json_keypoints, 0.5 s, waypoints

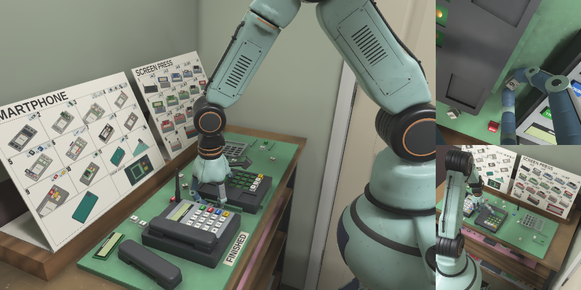R 399 65 30, -1 -10 -99, 13 99 -10, 83, tips 0 -111 128, 15 8 147, -18 10 147. Base. Camera 159 755 526, 29 -86 -41, -95 -32 2
{"arm": {"points": [400.8, 77.6, 148.9, 392.4, 14.2, 35.0, 406.2, 116.1, 24.2], "thumb": [0.0, -111.2, 127.7], "index": [14.5, 8.4, 146.9], "middle": [-18.2, 10.4, 146.8]}, "base": [0.0, 0.0, 0.000]}

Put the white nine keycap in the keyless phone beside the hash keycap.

{"arm": {"points": [400.8, 77.6, 164.3, 392.2, 13.6, 50.5, 406.0, 116.5, 39.5], "thumb": [0.0, -116.6, 123.2], "index": [12.8, 7.6, 146.4], "middle": [-17.5, 10.1, 146.5]}}
